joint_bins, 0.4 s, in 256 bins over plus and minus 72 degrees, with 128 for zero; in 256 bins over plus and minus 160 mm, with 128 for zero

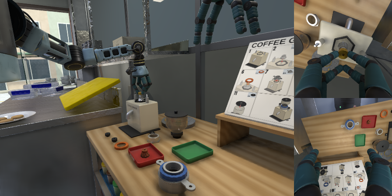R joints 98 12 -74 57 -93 109 136, 565 -78 389, 0 0 -100, 0 100 0, 112, tips 19 -66 131, 19 66 131, -19 66 131, -19 -66 131. L joints 56 56 -45 74 -115 95 125, 545 440 203, 8 3 -100, -44 90 0, 18, tips 18 17 130, 19 -17 131, -19 -6 127, -19 6 127. Torso joints 738. Base. Camera 256 -387 324, 35 92 -18, 93 -36 -6

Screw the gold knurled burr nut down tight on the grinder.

128 128 128 128 128 128 128 255 128 128 128 128 128 128 128 128 128 128 128 128 131 130 123 128 138 126 43 6 128 128 128 128 128 128 128 128 128 128 128 128 128 128 128 128
